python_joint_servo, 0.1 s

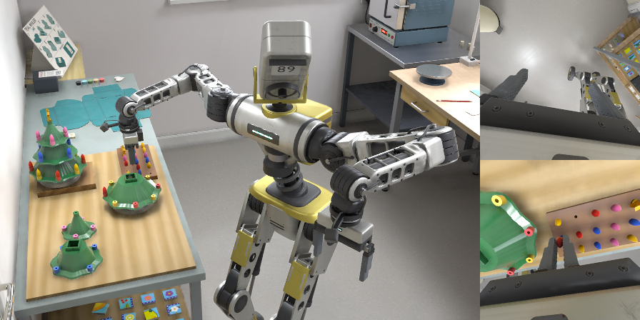R joints 98 124 -106 114 -98 83 23, 181 -547 898, 0 -1 -100, -53 -84 0, 12. L joints -3 116 9 102 116 -91 14, 359 435 1105, 0 0 -100, 0 -100 0, 110. Torso joints 417. Base. Camera 1221 917 1942, -64 -58 -51, -67 74 0
right.servo_j([1.706, 2.162, -1.854, 1.981, -1.714, 1.443, 0.404])
right.gripper.move(0.012)
left.servo_j([-0.044, 2.019, 0.161, 1.772, 2.031, -1.583, 0.252])
left.gripper.move(0.110)
torso.move(0.417)
base.move(0.000, 0.000, 0.000)

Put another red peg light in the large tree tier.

right.servo_j([1.726, 2.170, -1.857, 2.166, -1.732, 1.491, 0.580])
right.gripper.move(0.000)
left.servo_j([-0.045, 2.018, 0.160, 1.774, 2.030, -1.581, 0.253])
torso.move(0.418)
